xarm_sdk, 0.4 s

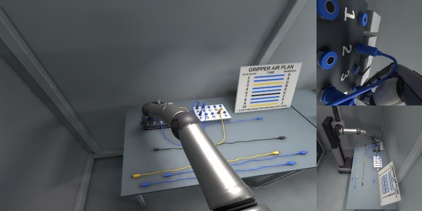R 685 -113 70, 12 -75 -66, 98 17 -3, 2, tips 12 29 104, 14 50 105, 6 37 54, -8 36 48. Base. Camera 131 -9 678, 69 -7 -72, -11 -99 0
arm.set_servo_cartesian([685.0, -113.4, 70.1, -177.8, 49.0, 101.7])
arm.set_gripper_position(19)
arm.move_thumb(12.2, 29.3, 103.9)
arm.move_index(14.0, 50.1, 105.4)
arm.move_middle(5.8, 37.3, 53.6)
arm.move_ring(-8.2, 35.9, 48.1)
base.move(0.0, 0.0, 0.0)

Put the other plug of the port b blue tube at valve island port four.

arm.set_servo_cartesian([685.9, -115.8, 78.2, -178.8, 34.2, 101.1])
arm.set_gripper_position(113)
arm.move_thumb(12.2, 22.7, 104.9)
arm.move_index(12.1, 56.2, 105.0)
arm.move_middle(4.7, 36.3, 62.6)
arm.move_ring(-8.2, 34.0, 55.3)
base.move(-0.1, -0.2, 0.0)
